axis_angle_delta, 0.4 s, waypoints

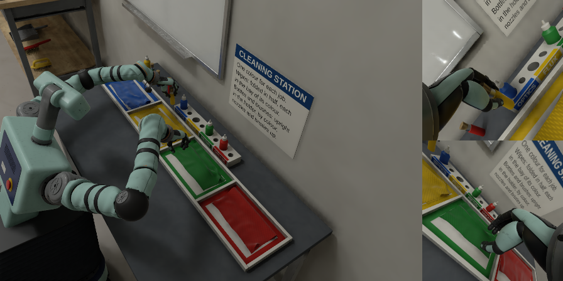R 568 -252 158, 7 0 -100, 100 -1 7, 27, tips 13 19 104, 18 59 105, 3 59 105. L 758 104 117, 26 -6 -96, -94 22 -26, 15, tips 13 -24 104, 18 -52 105, 3 -53 105. Base. Camera 79 -1031 1066, 47 56 -68, 81 -59 7

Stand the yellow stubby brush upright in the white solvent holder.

right position: 0.0 -0.1 0.0; gripper: 2.7; thumb: 0.0 0.0 0.0; index: 0.0 0.0 0.0; middle: 0.0 0.0 0.0
left position: 2.4 -14.6 -0.7; rotation: 0.05 0.20 -0.98 8.7; gripper: 0.1; thumb: 0.1 -1.4 -0.4; index: 0.0 0.9 -0.2; middle: 0.0 0.4 -0.1
base: 0.0 0.0 0.0
